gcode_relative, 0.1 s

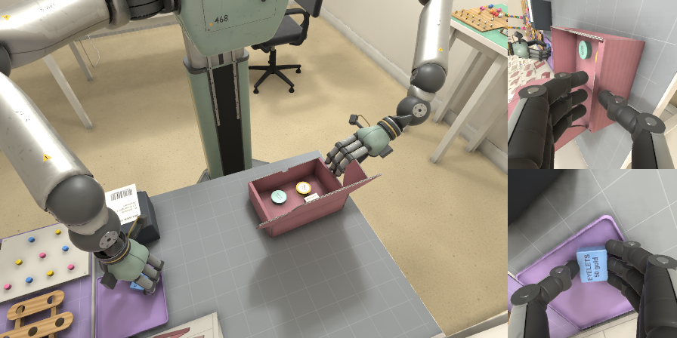R 514 -453 22, 0 -1 -100, 60 80 -1, 30, tips 0 -24 144, 23 23 146, 0 24 147, -23 24 147. L 491 98 85, -4 -85 -53, 1 53 -85, 11, tips 0 16 145, 23 -14 147, 0 -13 147, -23 -13 147. Base. Camera 846 -313 686, -58 27 -77, 45 89 -2

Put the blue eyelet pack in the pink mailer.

T1 G91 G1 X0.0 Y0.0 Z5.9 A0.0 B0.0 C0.0 S14.9
T2 G91 G1 X0.0 Y0.0 Z0.0 A0.0 B0.0 C0.0 S11.3
